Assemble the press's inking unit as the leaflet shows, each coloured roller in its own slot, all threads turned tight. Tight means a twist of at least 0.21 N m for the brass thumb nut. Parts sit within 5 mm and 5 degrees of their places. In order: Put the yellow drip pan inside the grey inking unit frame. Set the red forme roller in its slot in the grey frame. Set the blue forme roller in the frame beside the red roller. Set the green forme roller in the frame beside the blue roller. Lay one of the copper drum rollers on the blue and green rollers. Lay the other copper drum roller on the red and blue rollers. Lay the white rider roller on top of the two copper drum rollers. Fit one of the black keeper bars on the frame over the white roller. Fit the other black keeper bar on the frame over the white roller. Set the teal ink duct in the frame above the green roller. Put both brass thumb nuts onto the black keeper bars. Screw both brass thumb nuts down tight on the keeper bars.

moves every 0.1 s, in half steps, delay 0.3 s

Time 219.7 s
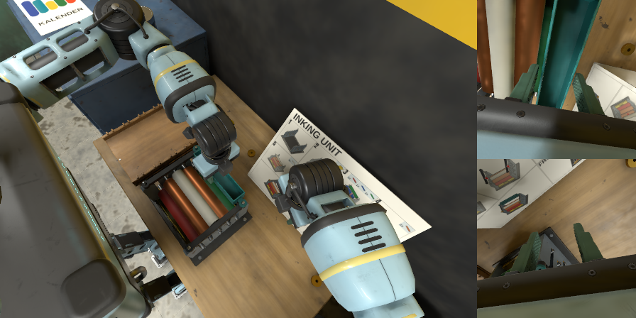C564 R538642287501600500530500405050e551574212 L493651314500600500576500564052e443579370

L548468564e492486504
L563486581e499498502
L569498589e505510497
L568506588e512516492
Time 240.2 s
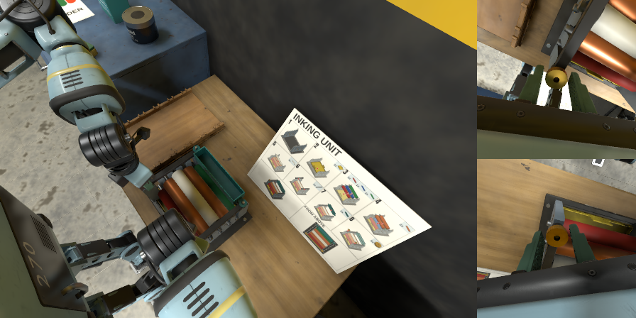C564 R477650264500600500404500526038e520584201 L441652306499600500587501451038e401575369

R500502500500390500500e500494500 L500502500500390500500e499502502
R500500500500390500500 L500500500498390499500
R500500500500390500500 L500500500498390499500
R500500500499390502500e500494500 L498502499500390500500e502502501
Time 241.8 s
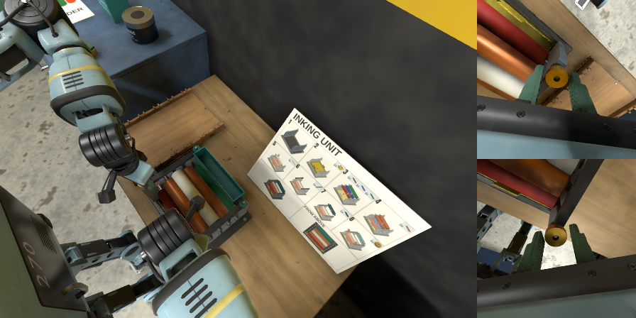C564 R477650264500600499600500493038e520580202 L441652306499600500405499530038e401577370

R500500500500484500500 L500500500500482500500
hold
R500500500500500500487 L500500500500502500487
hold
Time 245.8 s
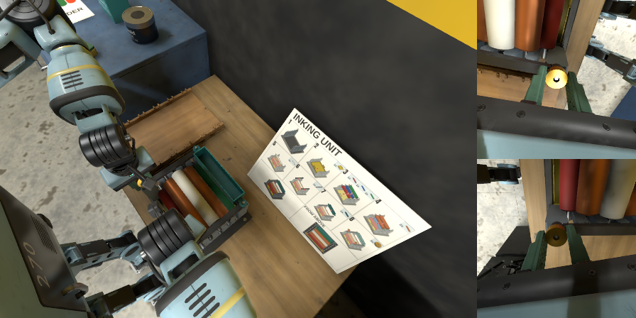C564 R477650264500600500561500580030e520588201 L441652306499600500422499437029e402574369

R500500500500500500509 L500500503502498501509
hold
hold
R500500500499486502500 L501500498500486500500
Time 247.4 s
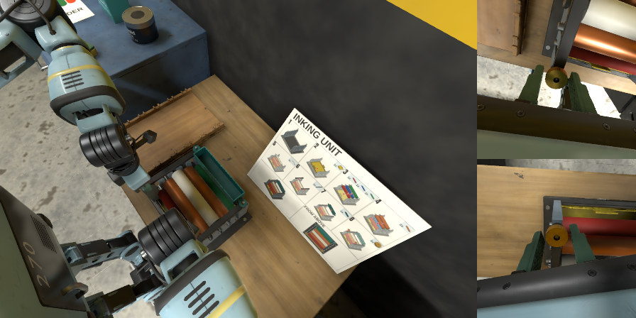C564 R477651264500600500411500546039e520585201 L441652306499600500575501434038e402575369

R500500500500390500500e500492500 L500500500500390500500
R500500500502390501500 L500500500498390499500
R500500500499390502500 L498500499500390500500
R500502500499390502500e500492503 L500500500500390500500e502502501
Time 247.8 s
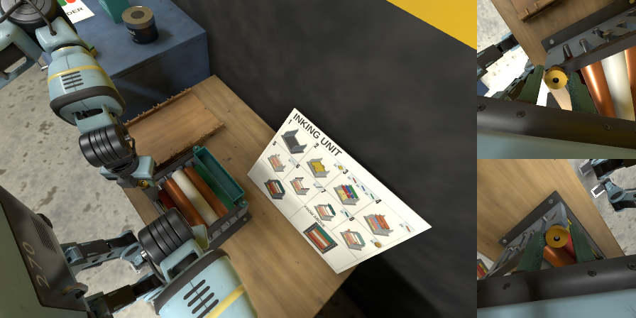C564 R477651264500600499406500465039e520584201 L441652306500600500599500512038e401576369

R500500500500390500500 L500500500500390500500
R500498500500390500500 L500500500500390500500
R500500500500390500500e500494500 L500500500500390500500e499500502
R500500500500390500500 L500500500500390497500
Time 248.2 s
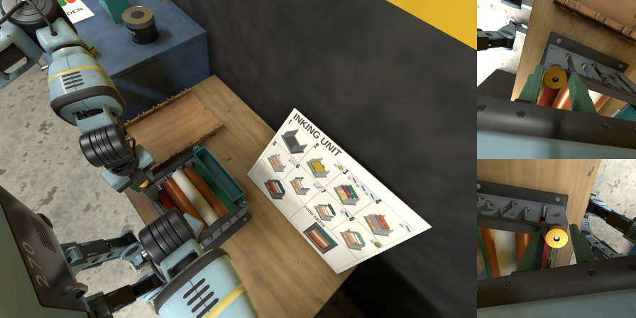C564 R477651264500600499463499407039e520583202 L441652306499600500558500582038e401576369

R500500500500390500500 L500500500501390498500
R500500500499390502500e500494500 L500500500500390500500e500502500
R500500500499390502500 L500500500498390499500
R500500500500390500500 L500500500498390499500
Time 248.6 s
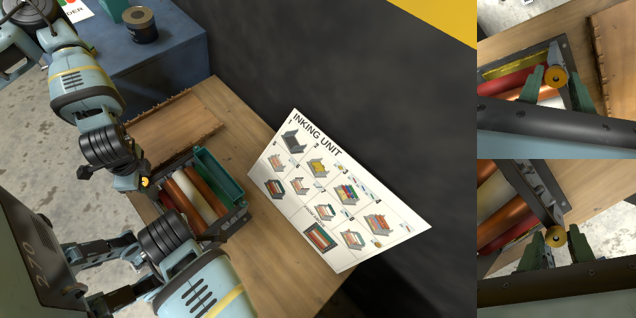C564 R477650264500600500544500410039e520581202 L441652306500600500478500598038e401577369

R500500500500390500500e502492501 L500500500500390500500e502502501
R500500500500390500500 L500500500500390500500
R500500500499390502500 L500500500500390500500
R500500500499404502500e499494502 L500500500500404500500e500500500
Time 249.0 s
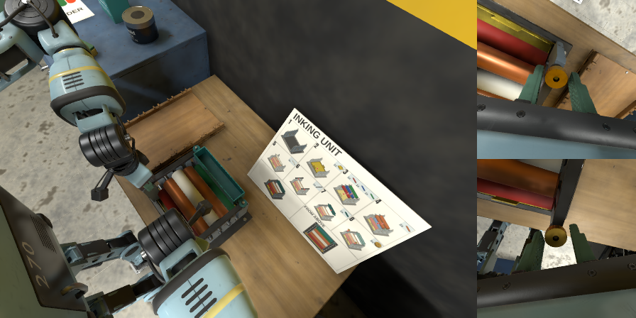C564 R477651264500600500596500472039e520581202 L441652306499600500413500549038e401578370

R500500500500446500500 L500500500500446500500
R500500500501482498500
R500500500 L500500500500498500500
R500500500500500500487 L500500500500500500487
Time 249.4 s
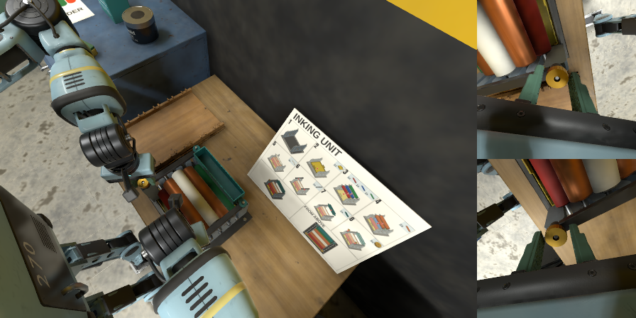C564 R477651264500600499590501544039e520579202 L441652306499600500402499478038e401578370

hold
hold
hold
R500500500500516500500 L502500501500514500500
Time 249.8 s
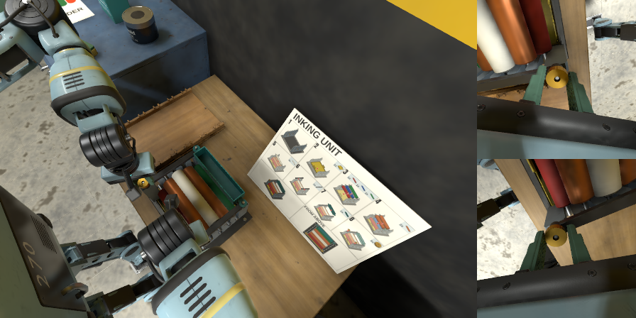C564 R477651264500600500588500547030e520579202 L441652306499600500403499475029e401578370

R500500500500556500495 L502500501500556500500
R500500500500592500500 L502500501500592500500
R502500501500608500500e500502500 L502500501500608500500e501494498
R502500501500610500500 L502500501500610500500
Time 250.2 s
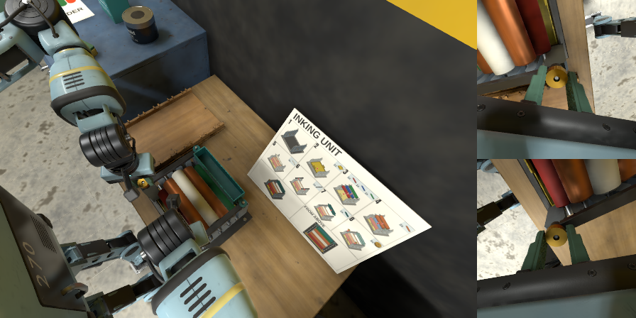C564 R477651264500600500593500538030e520579202 L441652306499600500401499485029e401578370

R502500501500610500500 L500500500500610500500
R502500501500610500500e500502497 L500500500500610500500e501494498
R503500500501610498500 L499500502500610500500
R503500500500612497500 L499500502500610500500
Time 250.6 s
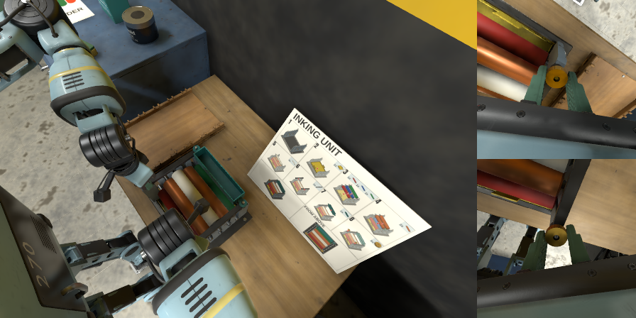C564 R476651264500600499587500450030e520581202 L441652306499600500428500569029e401578370

R503500500498612499500e500502500 L499500502502610501500e501494498
R503500500500610500500 L499500502502610501500
R503500500498610499500 L500500503502610501500
R503500500498610499500e500504500 L500500503502610501500e501494498
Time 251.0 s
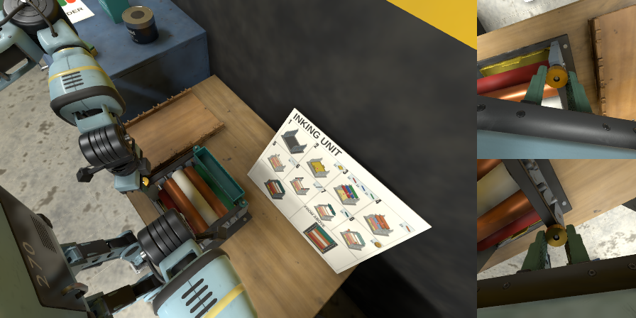C564 R476651264500600500531500405030e520582202 L441652306500600500492500600029e401577370

R503500500498610499500 L500500503502610501500
R503500497498610499500 L500500503502610501500
R503500497498612499500e500502497 L500500503502610501500e500494500
R503500497498612499500 L500500503500610500500
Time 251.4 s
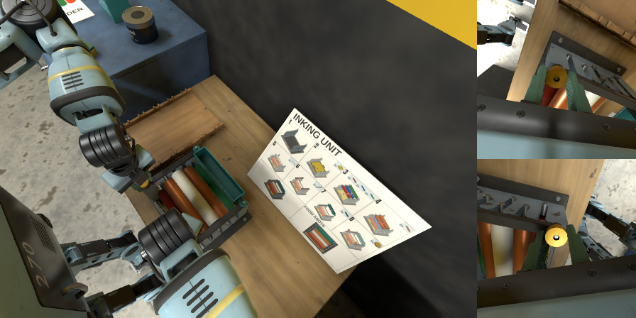C564 R476651264499600500451499413030e520583202 L441652306500600500569501573029e401576369

R503500497498610499500 L500500503500610500500
R503500497498610499500e500502500 L502500501500610500500e501494498
R501500498498610499500 L502500501503610500500
R501500498498610499500 L502500501501612498500
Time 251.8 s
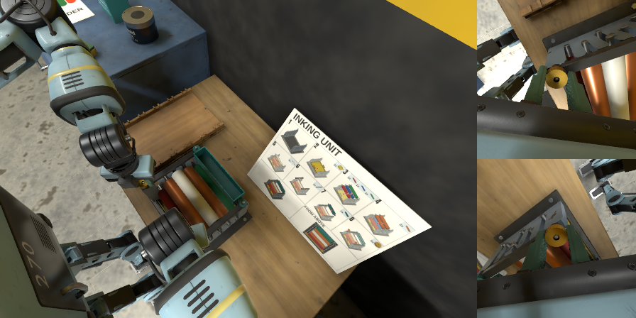C564 R477651264499600500402499479030e520584201 L441652306499600499600501498029e401576369

R500500497498610499500e500504500 L502500501500612500500
R500500497498610499500 L500498500500610500500
R500500497498610499500 L499498502500610500500e501492498
R500500497498610499500e500504500 L499498502500610500500
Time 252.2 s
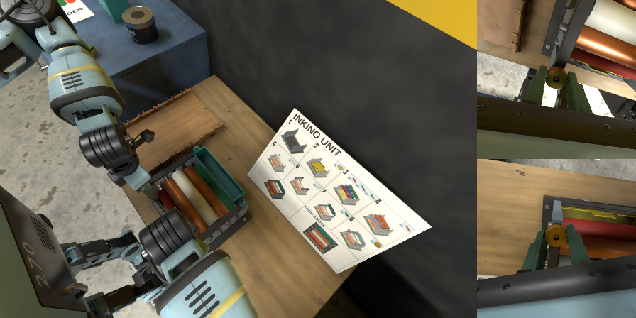C564 R477651264499600500425500566030e520585201 L441652306499600500557500418029e401575369

R500500497498610499500 L500498503502610501500
R500502497498610499500e500502500 L500498503502610501500
R500502497500610500500 L500498503500610500500
R498502499500598500500 L500498503500596500500
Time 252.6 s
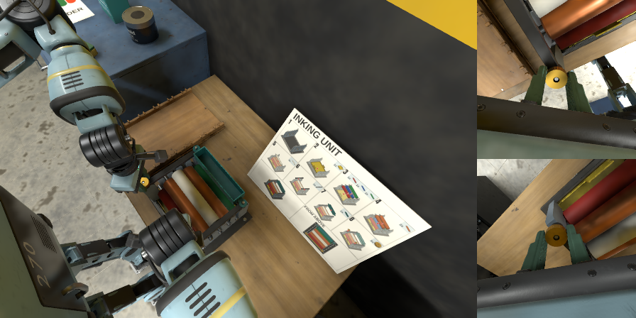C564 R477651264500600500488500599030e520587201 L441653306500600500487500401029e402574369

R500500500498556499500 L500498503500554500500e500494497
hold
L500498503500502500500
hold
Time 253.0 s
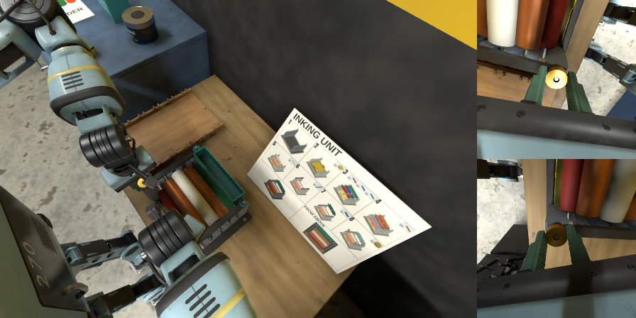C564 R477651264500600500559500581030e520588200 L441653306499600500424499435029e402575369

hold
L500500500500500500500
hold
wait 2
R500500500499500502510 L500500500500500500510
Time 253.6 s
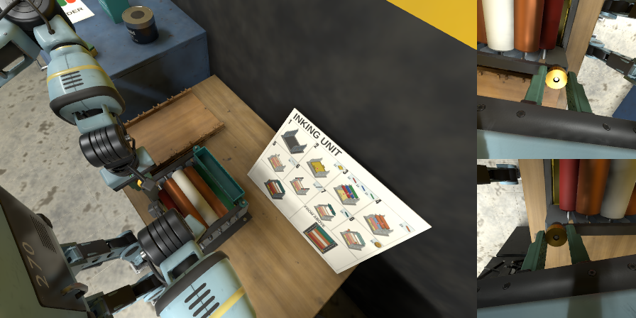C564 R477651264500600500561500579030e520588201 L441653306499600499422499438029e401574369

R500500500499500502509 L500500500500500500509
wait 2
R500500500500492500500 L500500500500492500500
R500500500500456500500 L500500503502454501500
R500500500502416501500 L500498503500416500500
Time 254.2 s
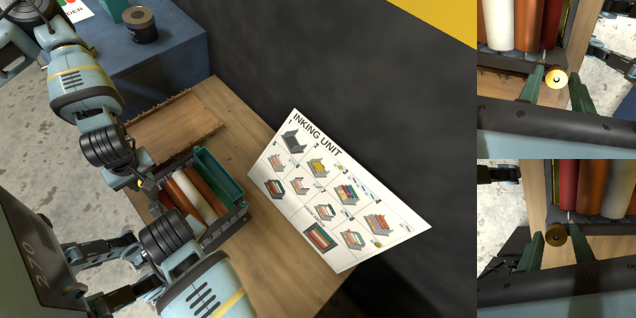C564 R477651264500600499561501579039e520588201 L441653306499600499422499438038e402574369

R500500500502398501500e500492500 L500498500501396498500e500498500
R500500500500392500500 L500500500501392498500
R500500500500390500500 L500500500500390500500
R500500500500390500500e500492500 L500500500500390500500e500500500
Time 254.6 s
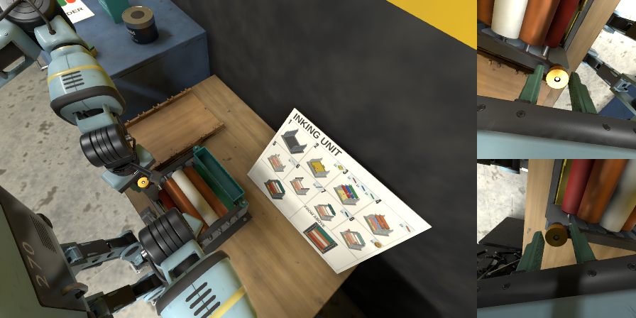C564 R477651264500600500532501595039e520588201 L441652306499600500446499416038e401575369

R500500500500390500500 L500500500500390500500
R500500500500390500500 L500500500500390500500
R500500500500390500500e500494500 L500500500500390500500e500500500
R500500500500390500500 L500500500501390498500
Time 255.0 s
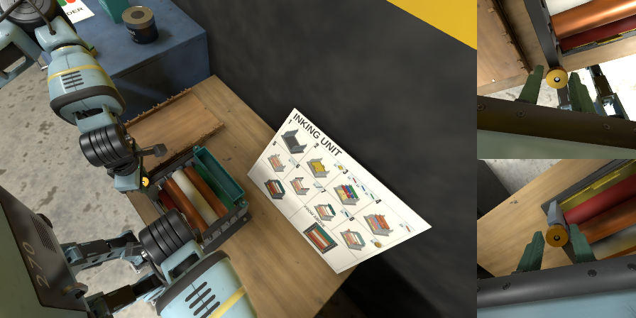C564 R477651264500600499452500588039e520586201 L441652306499600500526500403038e401575369

R500500500499390502500 L500500500501390498500
R500502500499390502500e500492500 L498502499500390500500e500502503
R500500500502390501500 L500500500500390500500
R500498500502390501500 L500498500500390500500
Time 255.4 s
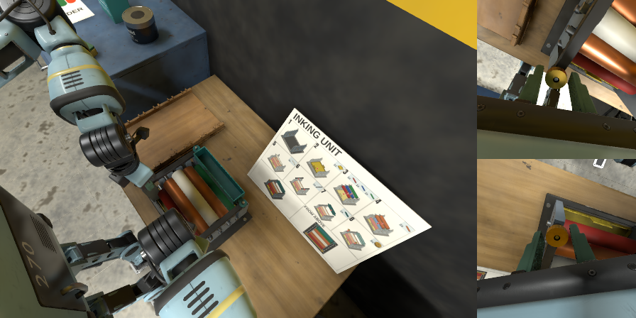C564 R477651264500600500403501523039e520585201 L441652306499600500589501455038e401575369

R500500500500390500500e500492503 L500500500498390499500e499500502
R500500500500390500500 L500500500500390497500
R500500500500390500500 L499500502500390500500
R500498500500390500500e499492502 L500500500500390500500
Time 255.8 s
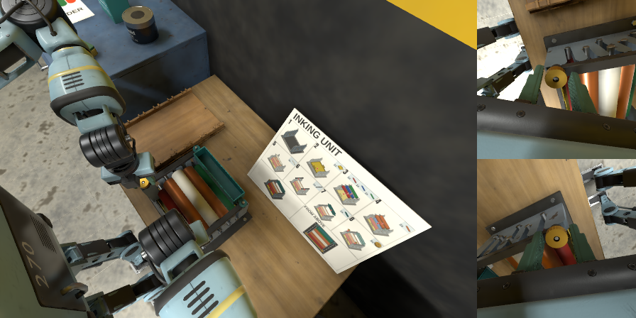C564 R477651264500600500424500435039e520583201 L441652306499600500589501545038e401576369

R500500500500390500500 L502500501500390500500
R500500500500390500500 L500500500500390500500e500500500
R500502500499390502500 L500502500500390500500
R500500500499390502500e500490503 L500500500500390500500
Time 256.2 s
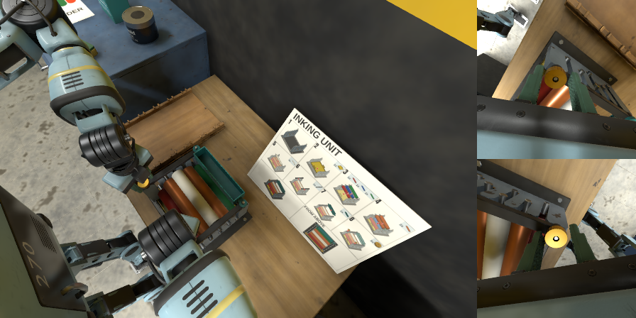C564 R477651264500600500487500401039e520583202 L441652306500600500536500593038e401577369

R500500500500390500500 L500500500498390499500
R500498500500390500500 L500500500500390497500e499500502
R500500500500390500500 L500500500500390500500
R500500500500390500500e500492503 L500498500500390500500
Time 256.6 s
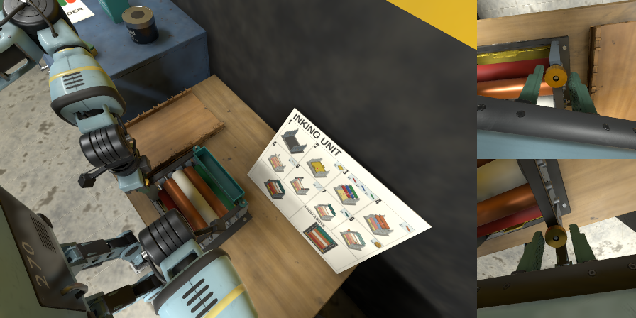C564 R477651264500600499565500424039e520581202 L441652306499600500455499589038e401577369

R500500500500390500500 L500500500500390500500
R500500500500394500500 L500500500500394500500
R500500500500432500500 L500500500500432500500e500498500
R500500500500474500500 L500500500501476498500
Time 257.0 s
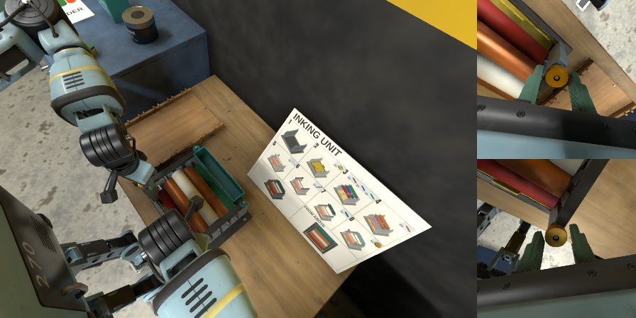C564 R477651264500600500600500497039e520580202 L441652306499600500404499526038e401578370

L500500500501496498500
R500500500500500500487 L500500500500500500487
hold
hold
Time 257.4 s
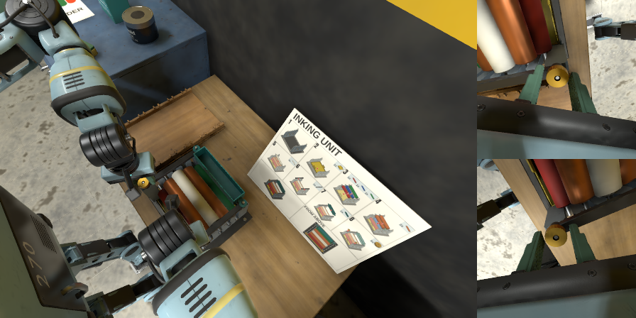C564 R477651264500600500588500547039e520580202 L441652306499600500403500476038e401578370

hold
R500500500500506500500 L502500501500506500500
R500500500500542500495e499496502 L502500501500542500500
R500500500500586500500 L502500501500584500500
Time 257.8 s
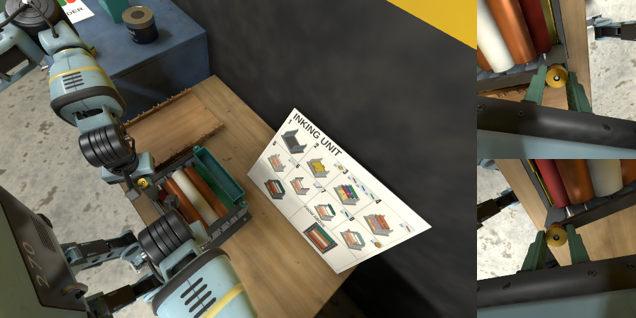C564 R477651264500600500588500547030e520580202 L441652306499600500403499475029e401578370

R502500501500606500500 L500500500500606500500
R502500501500610500500e500504500 L500500500500610500500e501496498
R502500501500610500500 L500500500502610501500
R502500501500606500500 L500500500502606501500
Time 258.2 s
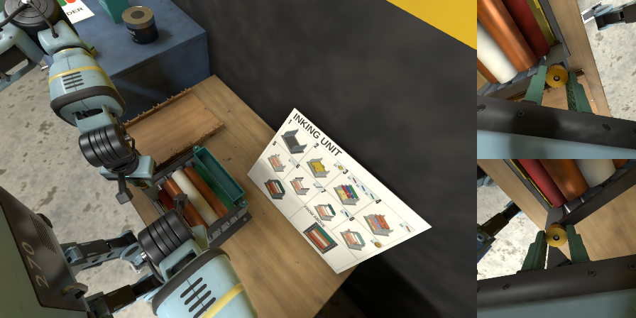C564 R477651264500600500599500516030e520580202 L441652306500600500400500507029e401578370

R502500501500582500500 L500500500499582502500
R503500500500554500500e500498500 L499500502499554502500e498494499
R503500500500540500500 L499500502502540501500
R503498500498538499500 L499500502502536501500
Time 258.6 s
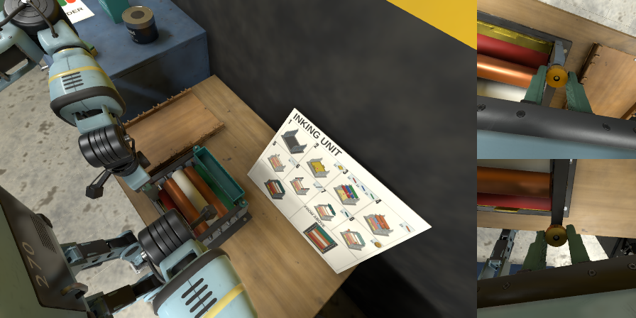C564 R476651264500600500579500439030e520581202 L441652306500600500438500578029e401578370

R503498500498538499500 L499500502500536500500
R503498500501536498500 L499500502500536500500
R503500500501536498500 L499500502502536501500
R503500500498536499500 L499500502502536501500
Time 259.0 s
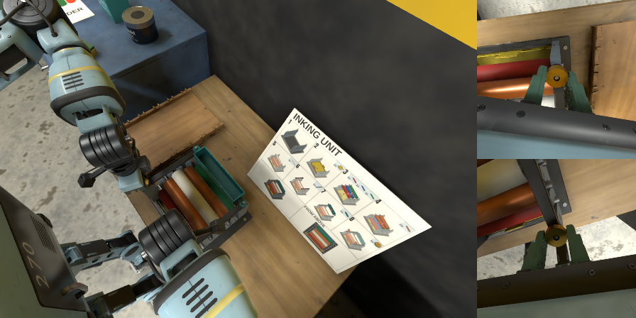C564 R476651264499600499553500415030e520582202 L441652306500600500469500595029e401577369

R503500500498536499500 L499500502500536500500
R503500500500536500500e500496497 L499500502500536500500
R503500500500536500500 L499500502502536501500
R503500500498536499500 L499500502502536501500e501492498
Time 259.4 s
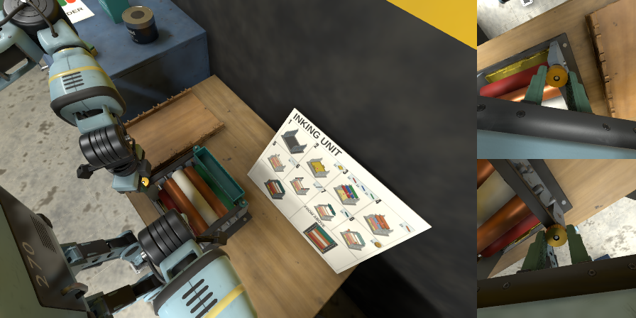C564 R476651264500600500527500404030e520582202 L441652306500600500496500600029e401577369

R503500500498536499500 L497500503502536501500
R503500500498536499500 L497500503502536501500
R503500500498538499500 L497500503502536501500
R504498498498538499500 L500500503500536500500
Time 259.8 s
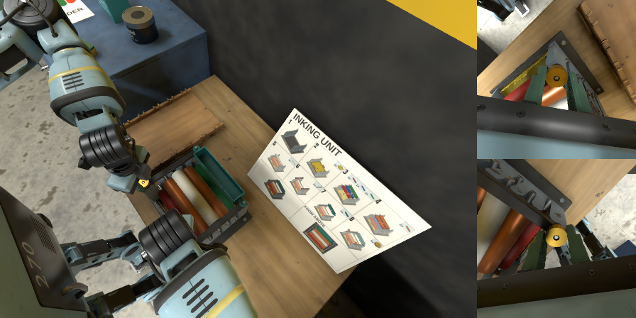C564 R476651264499600500500500400030e520582202 L441652306500600500524500597029e401577369

R504498498500536500500 L500500503500536500500
R504498498498536499500 L500500503500536500500
R504498498500536497500 L500500503502536501500
R504498498500536497500e500494500 L500500503502536501500e501492498
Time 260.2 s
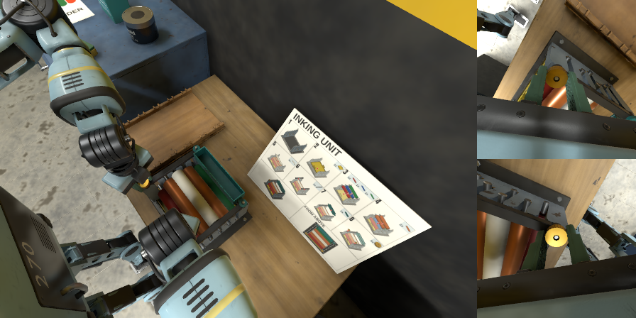C564 R476651264499600500472499404030e520583202 L441652306500600500550500587029e401577369

R503500497498536499500 L500500503500536500500
R503500497498536499500 L500500503500536500500
R503500497498536499500 L500500503502536501500
R503498497498540499500 L500498503502538501500
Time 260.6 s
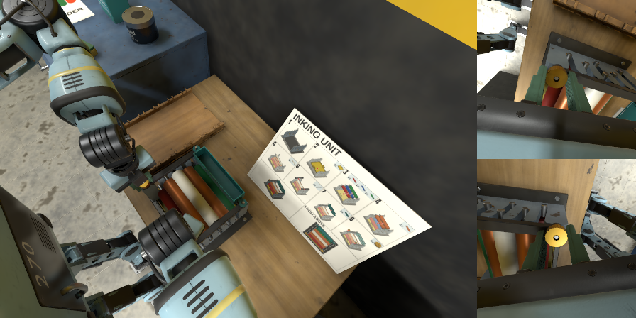C564 R476651264500600500447500415030e520583202 L441652306499600500572501570029e401576369

R503498497498564499500e501498498 L500498503500564500500
R503498497498594499500 L500498503500592500500e500492500
R503498497498608499500 L500498503502606501500
R503498497500606500500 L500498503503606500500
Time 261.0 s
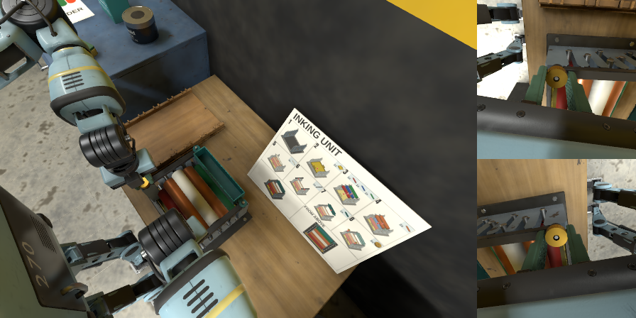C564 R476651264500600500425500434030e520584202 L441652306499600500589501546029e401576369

R503498497498582499500e500500497 L500498503501582498500e498494499
R501498498498554499500 L500498503500554500500
R501498498498540499500 L500498503500540500500
R501498498498536499500 L500498503500536500500
